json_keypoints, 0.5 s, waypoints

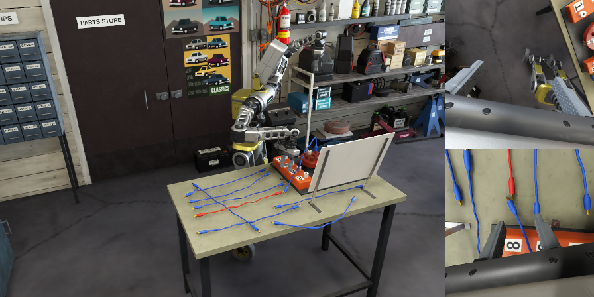R 338 -391 148, -9 -15 -98, -87 49 1, 46. L 325 360 520, 0 0 -100, 0 -100 0, 110. Base. Camera 787 -2089 1151, -39 80 -45, 91 42 -4
{"right": {"points": [349.3, -373.4, 266.5, 366.9, -407.2, 148.1, 309.8, -375.1, 148.5]}, "left": {"points": [324.8, 359.8, 640.4, 325.0, 294.7, 520.4, 324.8, 424.7, 520.3]}, "base": [0.0, 0.0, 0.000]}

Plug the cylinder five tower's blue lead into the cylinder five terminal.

{"right": {"points": [380.9, -365.2, 192.2, 390.3, -414.1, 78.2, 333.2, -381.9, 78.5]}, "left": {"points": [325.3, 359.5, 640.2, 325.4, 294.5, 520.2, 325.3, 424.5, 520.2]}, "base": [-0.2, 0.0, 0.000]}
